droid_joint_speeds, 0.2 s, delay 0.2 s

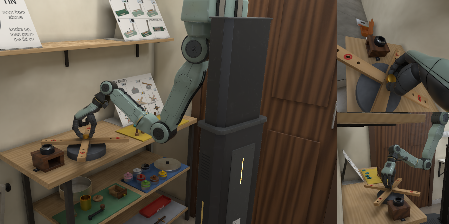R joints -24 16 107 20 -92 -28, 545 300 920, -1 0 -100, 53 85 -1, 23, tips 18 32 148, 30 74 149, 7 74 148, -13 49 73. Torso joints 660. Base. Camera -822 855 1504, 75 -59 -30, -61 -79 2

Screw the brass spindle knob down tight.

[-0.39, -0.04, 0.07, -1.09, -0.06, 1.50, 0.92, 0.000, 0.000, 0.000, 0.000, 0.000, 0.000, 0.000, 0.000, 0.000, 0.000, 0.004, -0.012, 0.000, 0.000, 0.000, 0.00]
